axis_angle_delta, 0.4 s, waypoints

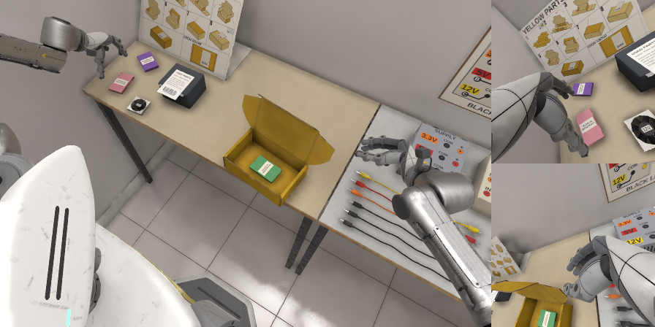R 649 -207 1016, -7 88 -48, 95 -9 -31, 24, tips 15 31 134, 25 71 135, 7 71 135, -11 43 72. L 582 646 916, 0 -1 -100, -98 -17 0, 101, tips 9 7 134, 26 -109 135, 7 -110 135, -11 -43 71. Base. Camera 122 -209 1751, 40 28 -88, 55 -84 -2

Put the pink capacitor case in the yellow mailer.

right position: 0.0 0.0 0.0; gripper: 2.4; thumb: 0.0 0.0 0.0; index: 0.0 0.0 0.0; middle: 0.0 0.0 0.0; ring: 0.0 0.0 0.0
left position: 0.1 1.0 0.0; rotation: 0.36 0.06 0.93 1.8; gripper: 10.1; thumb: 0.0 0.0 0.0; middle: 0.0 0.0 0.0; ring: 0.0 0.0 0.0
base: 0.0 0.0 0.0
